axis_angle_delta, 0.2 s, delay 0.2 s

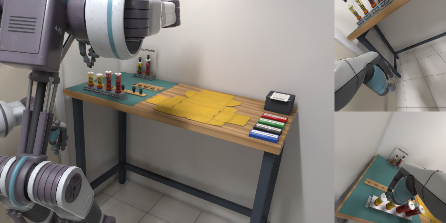R 630 170 999, 6 -3 -100, 90 -43 7, 0, tips 22 48 152, 25 70 154, 9 56 79. L 274 169 688, 0 0 -100, -100 0 0, 20, tips 22 -38 153, 30 -78 154, 6 -78 154. Base. Camera -753 -479 1333, 92 16 -36, 19 -98 6

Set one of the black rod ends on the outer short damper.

right position: -0.2 0.0 -1.7; rotation: 0.48 0.32 -0.82 1.2; gripper: 0.0; thumb: 0.3 1.6 -0.6; index: 0.2 -1.6 -0.6; middle: 0.0 0.0 0.0
left position: 0.0 0.0 0.0; gripper: 2.0; thumb: 0.0 0.0 0.0; index: 0.0 -0.1 0.0; middle: 0.0 0.0 0.0
base: 0.0 0.0 0.0
